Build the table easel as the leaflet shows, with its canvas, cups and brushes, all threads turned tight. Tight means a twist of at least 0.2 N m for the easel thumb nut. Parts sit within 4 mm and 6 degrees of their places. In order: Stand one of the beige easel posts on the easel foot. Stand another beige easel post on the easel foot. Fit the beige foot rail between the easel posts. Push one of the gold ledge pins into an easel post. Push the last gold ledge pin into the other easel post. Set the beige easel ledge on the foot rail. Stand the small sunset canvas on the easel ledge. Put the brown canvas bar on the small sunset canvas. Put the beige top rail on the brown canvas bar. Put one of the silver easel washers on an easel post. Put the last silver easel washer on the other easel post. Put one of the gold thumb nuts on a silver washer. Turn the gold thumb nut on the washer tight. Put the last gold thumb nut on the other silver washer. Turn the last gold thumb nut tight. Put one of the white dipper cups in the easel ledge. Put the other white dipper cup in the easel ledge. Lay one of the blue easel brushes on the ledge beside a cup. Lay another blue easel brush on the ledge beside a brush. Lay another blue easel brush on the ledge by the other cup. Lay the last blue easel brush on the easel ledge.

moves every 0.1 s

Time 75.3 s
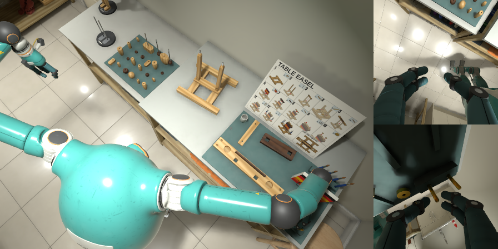C569 R609757238473570434556456430018t500482646i512517647m488517647e569676249 L354700385501600500595500468030t500525646i512477647m488477647e310664328

Rt500505500i500494500m500495500
Rt500505500i500494500m500495500
Rt500505500i500494500m500495500
Rt500505500i500494500m500495500
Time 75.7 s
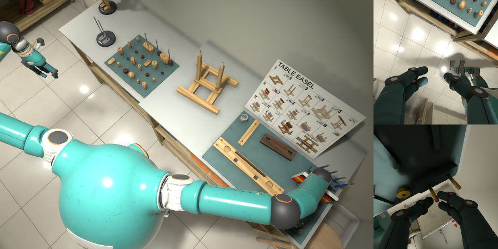C569 R609757238473570434556456430007t500487646i512511647m488512647e569676249 L354700385501600500595500468030t500525646i512477647m488477647e310664328

Rt500505500i500494500m500494500
Rt500503500i500497500m500494500
Rt500501500i500497499m500499500
Rt500504498i500495497m500498498
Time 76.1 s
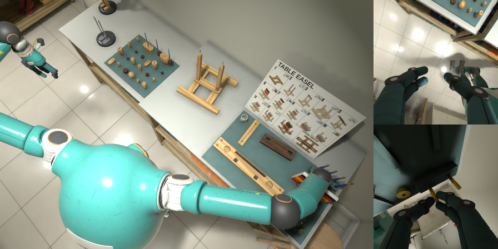C569 R609757238473570434556456430001t500490646i512509648m488506647e569676249 L354700385501600500595500468030t500525646i512477647m488477647e310664328

Rt500507496i500492496m500497497
Rt500509495i500491496m500495497
Rt500508496
hold
Rt500506498i500492497m500500501
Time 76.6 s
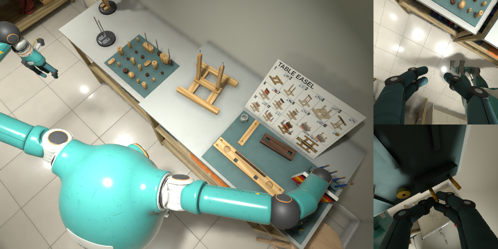C569 R609757238473570434556456430000t500492645i512508647m488503644e569676249 L354700385501600500595500468030t500525646i512477647m488477647e310664328

Rt500503499i500494498m500502501
Rt500502499i500495498m500503501
R500495500
R501487500t500503499
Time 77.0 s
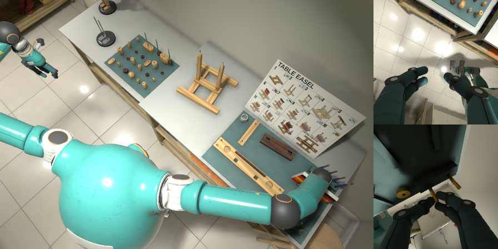C569 R609756238473570434556456430000t500490645i512508647m488505645e569676249 L354700385501600500595500468030t500525646i512477647m488477647e310664328

R500483501502500500500
R497484504503500499500
R493487512505500499500
R487488523508500499500
